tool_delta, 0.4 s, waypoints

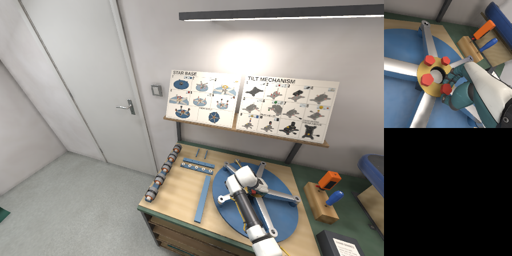R 332 706 398, -1 100 1, 97 1 24, 20, tips 14 30 124, 24 65 125, 6 64 125, -10 43 56, -22 42 51. Base. Head -13 35. Camera 817, 0 58 82, 100 0 0

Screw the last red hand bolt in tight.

R501501501500500560499t500499500i500501500m500501500r500500500l501499500 B500500500
